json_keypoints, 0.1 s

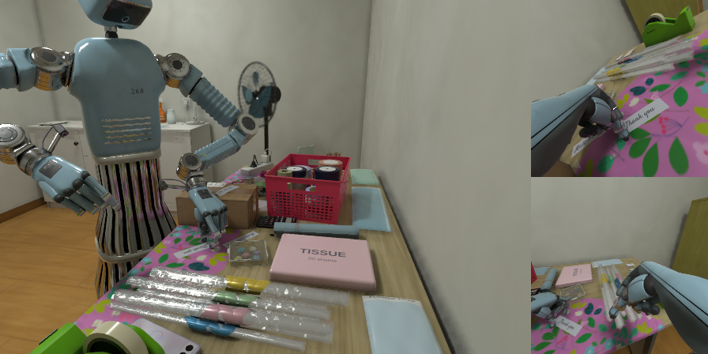R 470 -122 192, -15 59 -79, 97 26 1, 13, tips 17 63 127, 16 115 128, 7 70 82, -9 63 71, -21 60 63. L 444 115 14, 1 -7 -100, -100 -8 0, 10, tips 17 -64 127, 17 -112 126, 7 -69 81, -9 -63 72, -20 -61 63. Camera 1232 -193 454, -81 52 -29, 54 84 -1
{"right": {"points": [488.4, -192.9, 287.1, 453.9, -126.3, 192.0, 485.8, -117.7, 192.2], "thumb": [16.7, 62.7, 127.3], "index": [16.3, 114.5, 127.6], "middle": [6.6, 69.9, 81.6], "ring": [-9.3, 63.1, 71.3], "little": [-20.7, 60.3, 62.9]}, "left": {"points": [443.4, 123.8, 134.1, 429.5, 113.9, 14.3, 459.4, 116.3, 14.4], "thumb": [16.9, -64.1, 126.8], "index": [16.7, -111.9, 125.9], "middle": [6.5, -69.4, 81.2], "ring": [-9.2, -62.9, 71.7], "little": [-20.5, -60.5, 62.7]}}

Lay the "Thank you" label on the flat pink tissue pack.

{"right": {"points": [489.3, -193.0, 286.9, 455.3, -126.2, 191.9, 486.0, -117.9, 192.0], "thumb": [16.3, 63.7, 126.8], "index": [16.3, 114.3, 127.6], "middle": [6.8, 69.0, 81.6], "ring": [-9.5, 63.3, 71.3], "little": [-19.9, 60.4, 62.7]}, "left": {"points": [443.5, 123.7, 127.6, 430.1, 114.4, 8.1, 455.5, 116.4, 7.8], "thumb": [15.9, -70.1, 127.8], "index": [15.7, -107.9, 127.9], "middle": [6.7, -68.6, 81.3], "ring": [-9.3, -63.1, 71.9], "little": [-19.7, -60.6, 62.6]}}
